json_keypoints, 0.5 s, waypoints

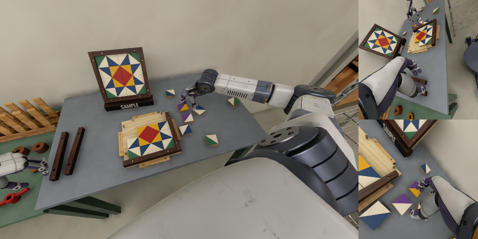R 506 -374 882, -10 3 -99, 99 -1 -10, 63, tips 15 8 124, 24 86 125, 7 86 126, -10 40 66, -22 39 60. L 479 270 961, 0 1 -100, -26 97 1, 38, tips 15 -20 125, 24 -74 125, 6 -73 125, -10 -40 66, -21 -39 59. Base. Head -35 52. Camera 111 -42 1432, 50 -35 -79, -57 -82 0
{"right": {"points": [518.2, -378.0, 1001.4, 464.5, -373.4, 886.5, 547.0, -374.5, 877.8], "thumb": [15.1, 7.9, 124.3], "index": [23.7, 85.7, 125.4], "middle": [6.6, 85.9, 125.5], "ring": [-10.1, 40.4, 65.9], "little": [-21.7, 39.3, 59.8]}, "left": {"points": [479.4, 269.6, 1081.5, 471.9, 298.3, 961.6, 486.8, 242.2, 961.3], "thumb": [14.8, -20.3, 124.5], "index": [23.6, -73.6, 125.3], "middle": [6.2, -73.1, 124.9], "ring": [-9.7, -40.1, 65.9], "little": [-20.9, -38.8, 59.5]}, "base": [0.0, 0.0, 0.000], "head": [-0.603, 0.915]}

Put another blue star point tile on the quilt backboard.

{"right": {"points": [496.8, -448.1, 968.6, 453.7, -452.0, 849.2, 536.4, -442.0, 848.1], "thumb": [15.3, 7.9, 124.3], "index": [23.7, 85.9, 125.4], "middle": [6.6, 86.1, 125.5], "little": [-21.8, 39.5, 59.3]}, "left": {"points": [479.4, 269.7, 1081.3, 471.8, 298.6, 961.5, 486.7, 242.4, 961.1], "thumb": [14.9, -20.2, 124.5], "ring": [-9.8, -40.2, 65.9], "little": [-20.7, -38.7, 59.5]}, "base": [0.0, -0.2, 0.000], "head": [-0.601, 0.916]}
